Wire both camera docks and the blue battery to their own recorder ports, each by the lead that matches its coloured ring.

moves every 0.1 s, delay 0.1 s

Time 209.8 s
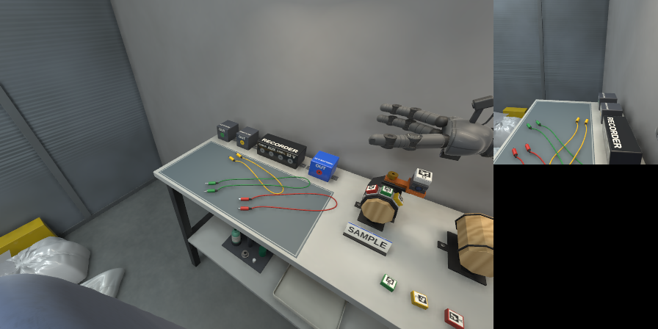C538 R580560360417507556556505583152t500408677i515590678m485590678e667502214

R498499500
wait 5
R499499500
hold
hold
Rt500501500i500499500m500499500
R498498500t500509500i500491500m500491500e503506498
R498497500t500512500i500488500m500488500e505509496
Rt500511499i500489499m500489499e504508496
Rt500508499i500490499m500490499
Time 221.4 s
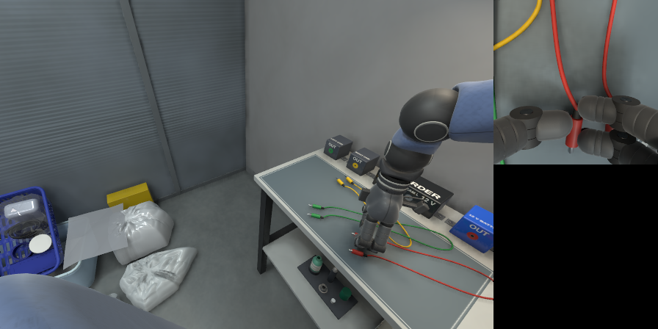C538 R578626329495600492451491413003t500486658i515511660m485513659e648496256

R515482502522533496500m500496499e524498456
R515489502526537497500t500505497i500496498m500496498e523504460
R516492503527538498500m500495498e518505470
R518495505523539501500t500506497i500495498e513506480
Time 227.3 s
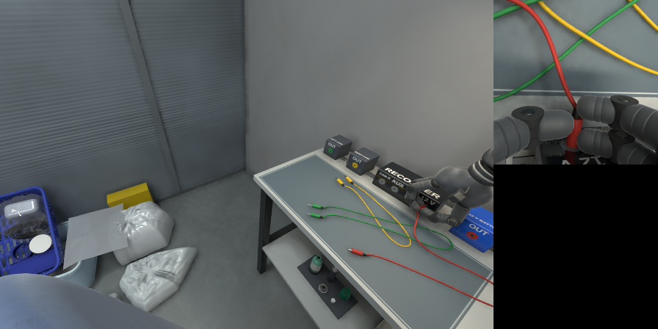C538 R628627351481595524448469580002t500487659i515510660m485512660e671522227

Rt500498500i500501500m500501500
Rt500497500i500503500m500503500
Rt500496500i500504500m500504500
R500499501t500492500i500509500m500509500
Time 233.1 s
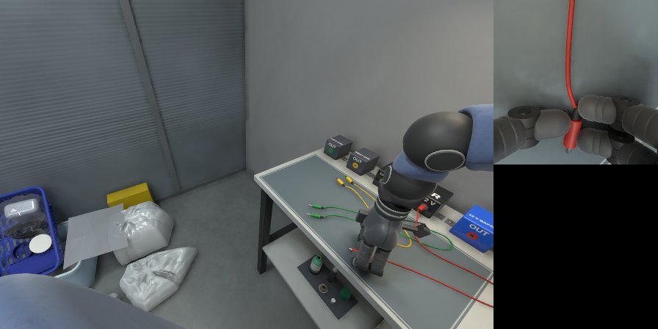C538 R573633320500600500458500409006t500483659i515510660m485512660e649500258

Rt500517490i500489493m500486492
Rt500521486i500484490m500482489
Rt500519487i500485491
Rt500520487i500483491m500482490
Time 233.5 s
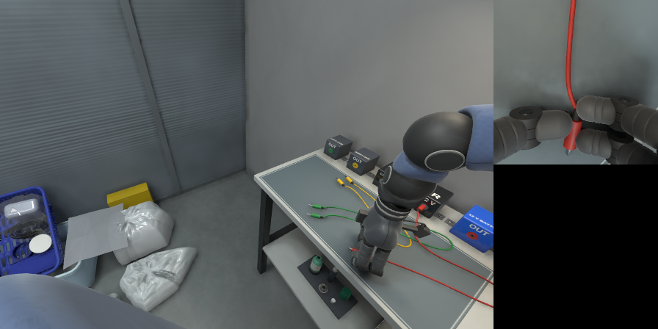C538 R573633320500600500458500409002t500486658i515510659m485511659e649500258

R498498500
R498491500i500483490
R500482499501501500500t500521486m500481489
R507471499502508500500e506485477
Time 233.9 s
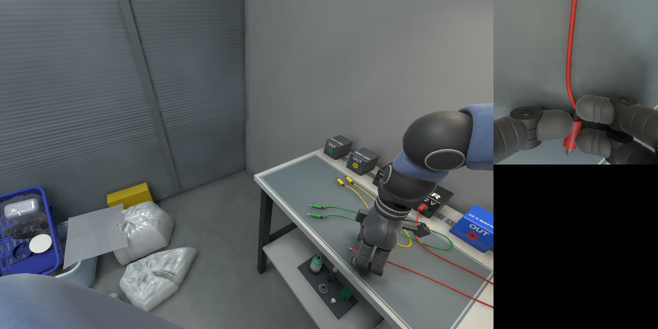C538 R573631320500600500458500409001t500486658i515509660m485510660e649498256

R514465498505516501500e510483465
R521468497512527500500
R525478495518534500500
R528487495522538500500
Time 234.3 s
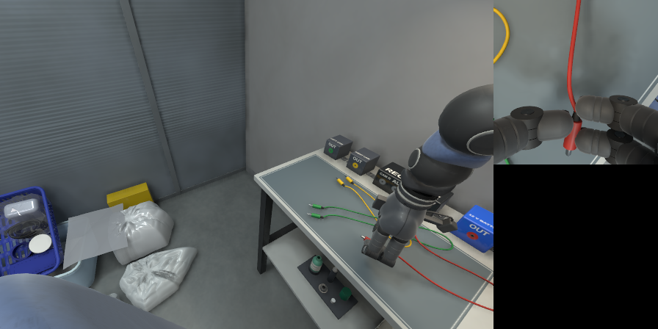C538 R580619319501599512434510425001t500486658i515509660m485510660e655493239

R529491496522538500500e516503464
R530493498518540502500e511501472
R532495499513540506500e511504475
R534498499507540511500e514511473
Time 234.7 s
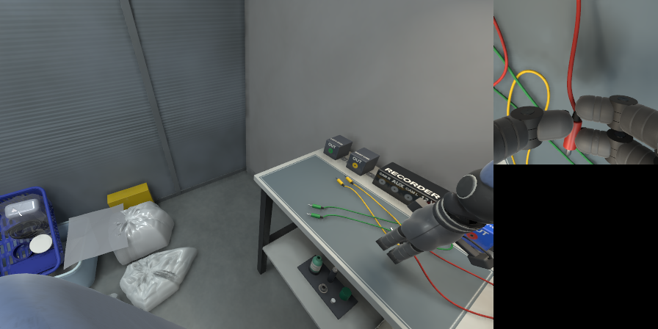C538 R593615319513593535405522477001t500486658i515509660m485510660e660494227

R535500499502540515500e517515471
R535502500496538520500e518520469
R534502502492535524500e520525466
R533503503489534526500e520530469
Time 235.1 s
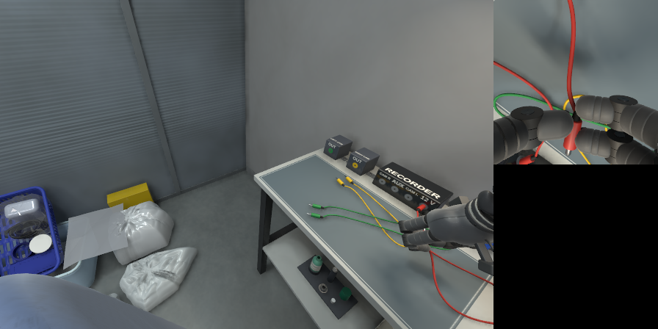C538 R608616318509595529405499532001t500486658i515509660m485510660e667501214

R533505503489533526500e518533474
R536508503492529520500e515529477
R539512504495524514500
R537516505497514507500
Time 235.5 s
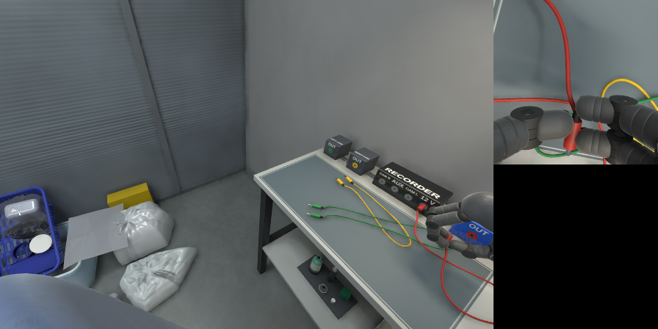C538 R622620319486598517433478571001t500486658i515509660m485510660e673513204

R531516506499505502500
R520513506
R511508505
R504504502
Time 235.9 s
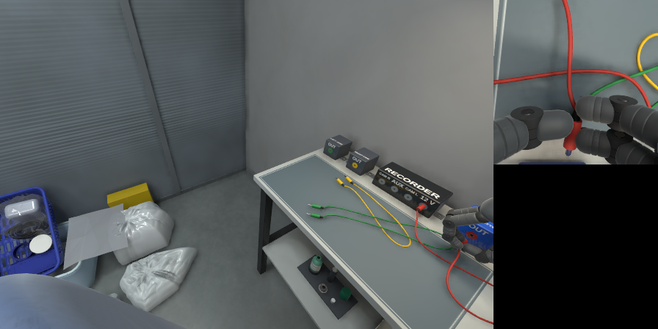C538 R634626321483597516441477577001t500486658i515509660m485510660e674518204

hold
R499499500
hold
hold
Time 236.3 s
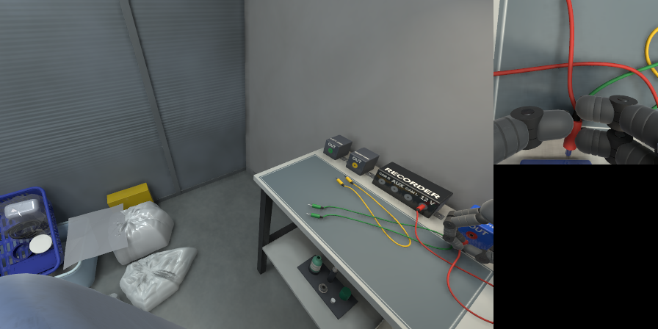C538 R635627322483597517440477577001t500486658i515509660m485510660e675518204

hold
R503498502
R508498504e500500501
R509499506e500500501
R508499506501499500500e500501501
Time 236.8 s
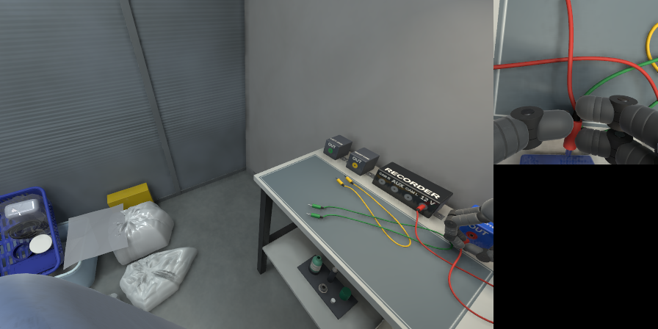C538 R637627323484597516440477577001t500486658i515509660m485510660e674518205

R506498505
R506498503500500500500
R504499503
R503499503
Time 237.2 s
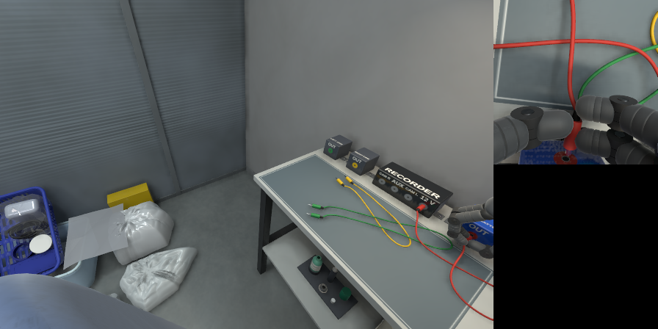C538 R640627324483597517440476576001t500486658i515509660m485510660e674518206

R501498502
Rt500521485i500482489
hold
hold
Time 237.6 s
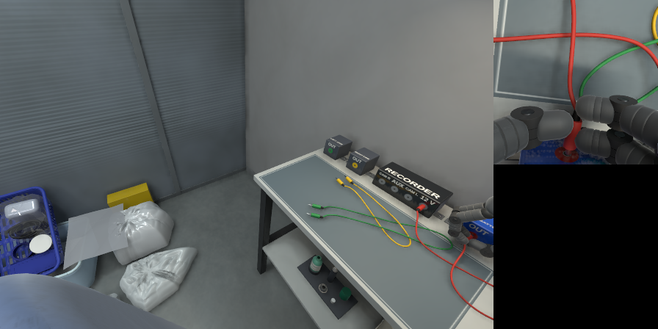C538 R641627325483597517440476576001t500486658i515509660m485510660e674518206

R502498502
R504499503501500499500
R506499504
R506498504
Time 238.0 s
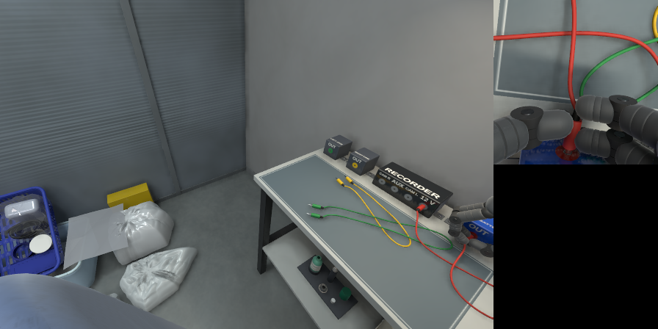C538 R642627325484597517440476576001t500486658i515509660m485510660e675518206

R507498505
R506498505
R505498504
hold
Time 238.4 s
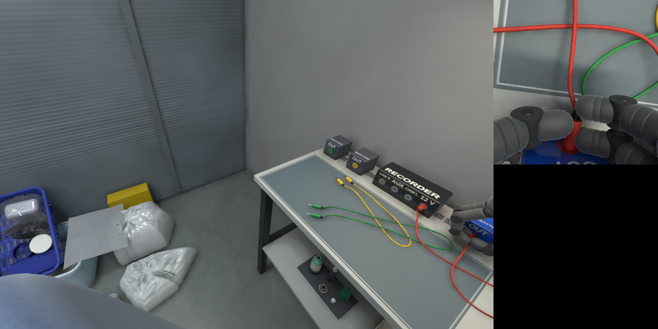C537 R643627326484597517440476576001t500486659i515509660m485510660e675518207

hold
R501499502
R498499500
R497499499
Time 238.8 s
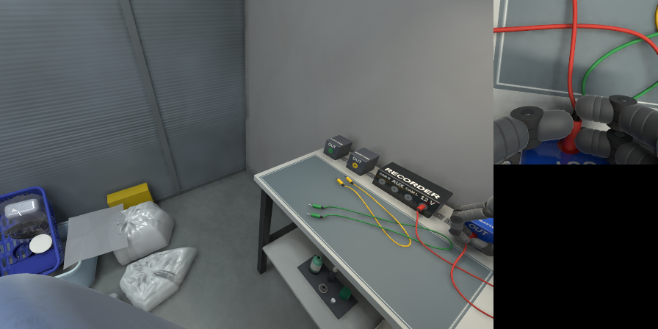C538 R643627326484597518440476576001t500486658i515509660m485510660e675518206

hold
hold
R498498500t500519487i500485490m500483490
Rt500509494i500495495m500494495
Rt500496500i500508499m500506499
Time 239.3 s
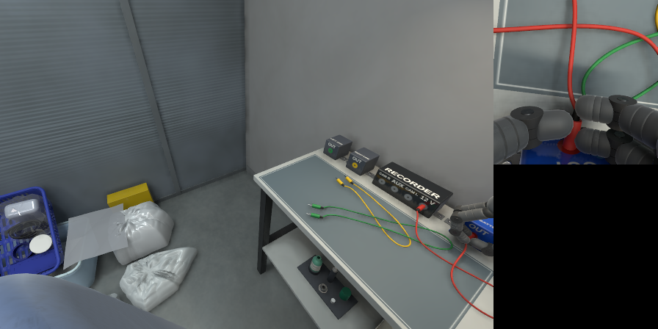C538 R643627326484597518440476576001t500486659i515509660m485510660e674518206

R499499500t500491501i500512500m500510500
Rt500490501i500512500m500511500
Ri500507501m500507501
Rt500498499i500502500
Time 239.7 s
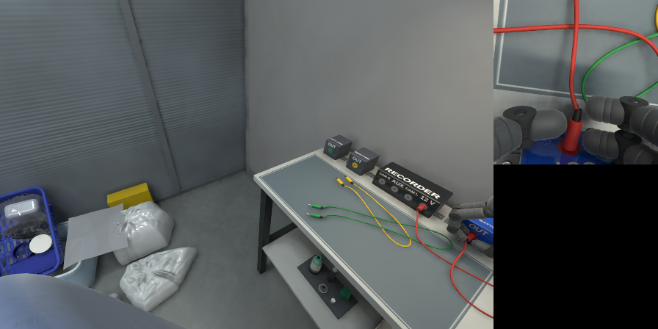C538 R643627326484597517440476576020t500478659i515520660m485520660e674518206

Rm500500501
R499498500t500501500
R499496500
R499490498m500500499
R497482497e497490497
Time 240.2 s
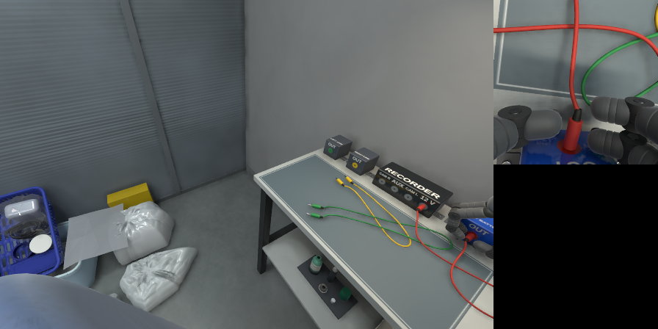C538 R643626326484597517440476576021t500477659i515521660m485521661e674518205

R490468503
R480459513500498498500
R469462527501493494500
R462473537504488487500e481471542
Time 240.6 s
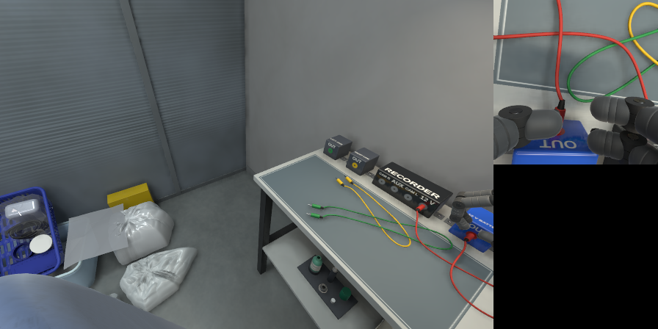C538 R638613329485597518438477575021t500477659i515521660m485521660e671509211

R460483539509484479500e478470542
R462490535514482474500e478473537
R464494532515479473500e480480534
R464496534514477476500e481486535
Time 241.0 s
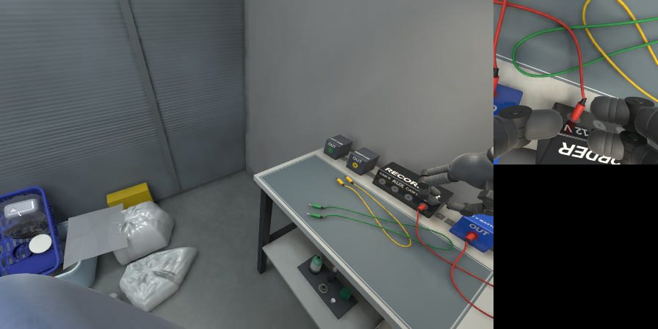C538 R623607345509595530417491555021t500477659i515521660m485521660e661496227

R463499539507474483500e481492539
R464500542498473490500
R467501540487475495500
R470502537480478498500e469502559
